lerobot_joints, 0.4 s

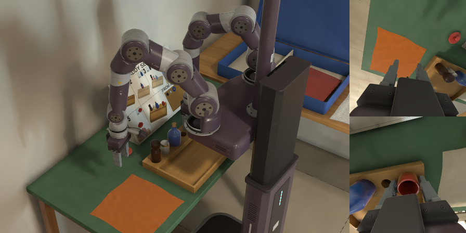R joints -27 30 61 89 11 1 13, 302 -64 854, -1 0 -100, 5 -100 0, 63. L joints 41 32 14 124 -1 10 -22, 289 388 982, 0 0 -100, 30 -95 0, 48. Torso joints 824. Base. Camera -749 1337 2293, 49 -61 -62, -78 -63 -1
{"right_j1.pos": -27.1, "right_j2.pos": 29.7, "right_j3.pos": 60.9, "right_j4.pos": 89.1, "right_j5.pos": 10.9, "right_j6.pos": 0.7, "right_j7.pos": 13.2, "right_grip.pos": 67, "left_j1.pos": 40.9, "left_j2.pos": 31.9, "left_j3.pos": 14.2, "left_j4.pos": 124.3, "left_j5.pos": -1.0, "left_j6.pos": 9.7, "left_j7.pos": -22.3, "left_grip.pos": 51, "t1.pos": 824.1, "forward.pos": 0.0, "left.pos": 0.0, "turn_left.pos": 0.0}

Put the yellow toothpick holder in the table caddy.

{"right_j1.pos": -26.5, "right_j2.pos": 27.8, "right_j3.pos": 55.3, "right_j4.pos": 96.5, "right_j5.pos": 9.2, "right_j6.pos": 0.9, "right_j7.pos": 14.3, "right_grip.pos": 67, "left_j1.pos": 40.9, "left_j2.pos": 31.9, "left_j3.pos": 14.2, "left_j4.pos": 124.3, "left_j5.pos": -1.0, "left_j6.pos": 9.6, "left_j7.pos": -22.3, "left_grip.pos": 51, "t1.pos": 824.3, "forward.pos": 0.1, "left.pos": 0.0, "turn_left.pos": 0.0}
